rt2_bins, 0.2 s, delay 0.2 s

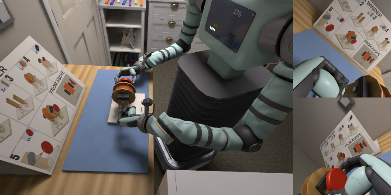R 435 -65 96, 36 93 1, 93 -36 0, 44, tips 13 10 104, 21 67 105, 6 67 105. L 481 56 93, -2 -98 -20, -89 -8 45, 0, tips 18 -37 68, 14 -43 105, 5 -37 62. Base. Camera 540 411 548, -26 -61 -75, -93 36 4

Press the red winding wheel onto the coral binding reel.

0 128 128 128 128 128 128 162 128 128 128 128 128 128 128 128 128 128 128 128 128 128 128 255 128 128 128 128 128 128 128 128 128 128 128 128
